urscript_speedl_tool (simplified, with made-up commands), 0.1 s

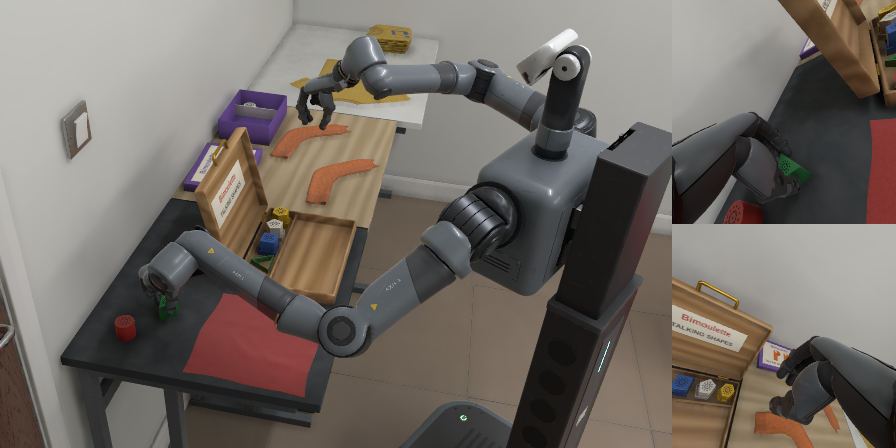R -9 802 1542, -4 100 3, -84 -5 54, 27, tips 17 25 124, 25 69 125, 6 68 124, -13 41 67. L -316 1064 1183, -5 100 8, 52 9 -85, 24, tips 17 -21 124, 25 -65 125, 6 -57 126, -13 -40 67. Base. Camera 1102, 3 58 81, 100 -5 0

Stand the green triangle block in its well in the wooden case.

right: speedl(in_tool([0.000, 0.000, 0.000, 0.00, 0.00, 0.00]), a=5)
right: rq_move(184)
right: set_thumb([0.000, 0.000, 0.000])
right: set_index([0.000, 0.000, 0.000])
right: set_middle([0.000, 0.000, 0.000])
right: set_ring([0.000, 0.000, 0.000])
left: speedl(in_tool([0.000, 0.000, 0.000, 0.00, 0.00, 0.00]), a=5)
left: rq_move(238)
left: set_thumb([0.000, -0.062, -0.020])
left: set_index([-0.010, 0.024, -0.012])
left: set_middle([0.000, 0.022, -0.012])
left: set_ring([0.000, 0.000, -0.010])
set_base([0.000, 0.000, 0.00])
